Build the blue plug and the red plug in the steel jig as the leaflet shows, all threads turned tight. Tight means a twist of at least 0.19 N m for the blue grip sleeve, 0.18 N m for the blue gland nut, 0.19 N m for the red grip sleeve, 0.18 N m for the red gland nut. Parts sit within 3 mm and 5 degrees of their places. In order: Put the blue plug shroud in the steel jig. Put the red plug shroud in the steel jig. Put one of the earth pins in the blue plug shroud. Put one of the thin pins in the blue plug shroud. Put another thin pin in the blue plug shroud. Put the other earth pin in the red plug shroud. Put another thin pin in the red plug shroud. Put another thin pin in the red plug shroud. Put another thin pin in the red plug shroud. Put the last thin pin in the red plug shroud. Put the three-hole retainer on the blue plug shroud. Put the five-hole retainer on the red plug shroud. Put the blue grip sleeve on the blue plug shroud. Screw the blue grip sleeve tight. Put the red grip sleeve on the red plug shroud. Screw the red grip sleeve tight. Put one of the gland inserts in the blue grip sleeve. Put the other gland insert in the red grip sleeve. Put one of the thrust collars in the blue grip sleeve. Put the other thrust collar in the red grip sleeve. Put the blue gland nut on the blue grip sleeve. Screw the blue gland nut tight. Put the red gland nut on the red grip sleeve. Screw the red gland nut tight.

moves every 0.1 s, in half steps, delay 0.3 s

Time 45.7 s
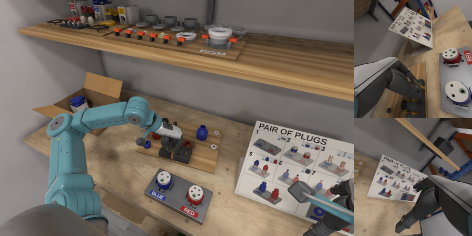C541 R567583279501599514580490560096t515488623i521606624m504606625e574584208 L494630351500600501401500488000t515463624i516443625m506455563e403607356

L479494439498554501500
L479500445500546500500
L484508459500534500500
L491516478498520501500
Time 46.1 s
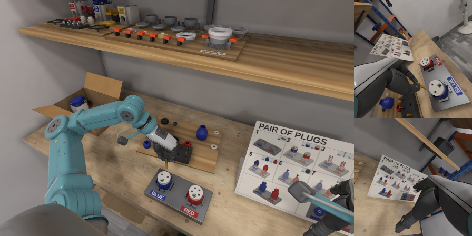C541 R567583279501599514580490560096t515488623i521606624m504606625e574584208 L489628338500600500405500530000t515463624i516443625m506455563e402607355

L497516490498510501500
hold
hold
L500500500
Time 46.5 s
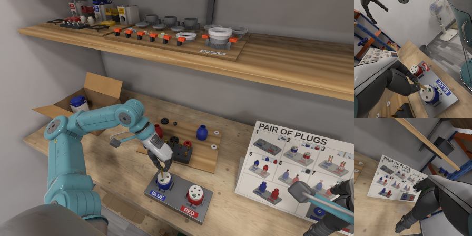C541 R567583279501599514580490560096t515488623i521606624m504606625e574584208 L487630332500600500411500546000t515463624i516443625m506455563e401608355

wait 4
L496506500
L494512501501500497500
L496514500
L498514501
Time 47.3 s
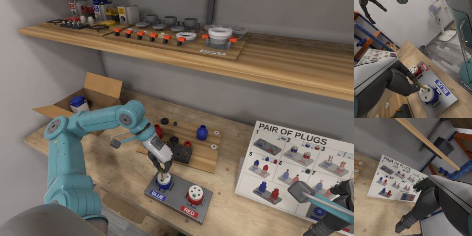C541 R567583279501599514580490560096t515488623i521606624m504606625e574584208 L487631332500600500412500547000t515463624i516443625m506455563e401609355

L500512500t502489497
L500508500
L500504500
hold
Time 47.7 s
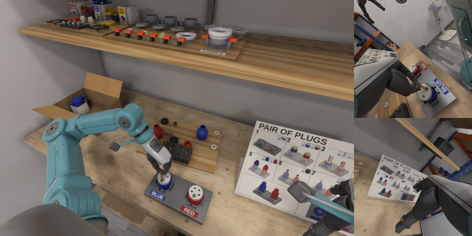C541 R567583279501599514580490560096t515488623i521606624m504606625e574584208 L486634332501600501412501547000t515463624i516443625m506455563e399611354

hold
hold
L500508500
L500518500
L500526500
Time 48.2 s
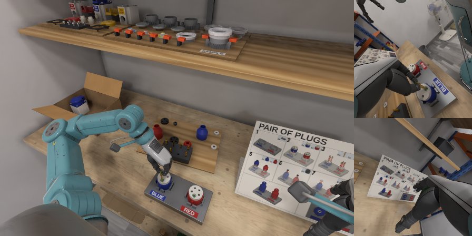C541 R567583279501599514580490560096t515488623i521606624m504606625e574584208 L486635332501600501412501547000t516463624i516443625m506455563e399611354

L500532500
L500534500
L499530498e496516493
L500522500
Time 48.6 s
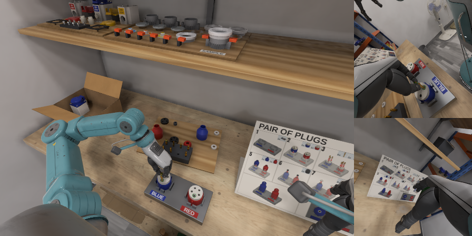C541 R567583279501599514580490560096t515488623i521606624m504606625e574584208 L486640332501600501411501547000t516463624i516443625m506455563e398612353

L500512500
L500506500
hold
hold
